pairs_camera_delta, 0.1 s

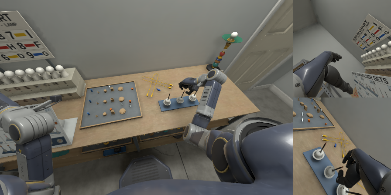R 262 -42 725, 0 60 80, -59 -65 48, 13, tips 17 27 106, 17 67 108, 6 43 74, -10 40 66, -21 39 59. L -521 31 372, -76 21 61, 54 74 41, 96, tips 15 12 123, 21 -106 124, 4 -106 125, -13 -107 122, -28 -104 102. Base. Head -11 54. Camera 711, 0 -59 -81

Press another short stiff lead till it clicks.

R: position x=+0 y=+7 z=+9 rotation rx=+0.1 ry=+0.0 rz=+0.0 grip=+1 thumb thumb_x=+0 thumb_y=+0 thumb_z=+0 index index_x=+1 index_y=+0 index_z=+0 middle middle_x=+0 middle_y=+0 middle_z=+0 ring ring_x=+0 ring_y=+0 ring_z=+0 little little_x=+0 little_y=+0 little_z=+0 | L: position x=+0 y=+0 z=+0 | base forward=+0 left=+0 turn_left=+0.0
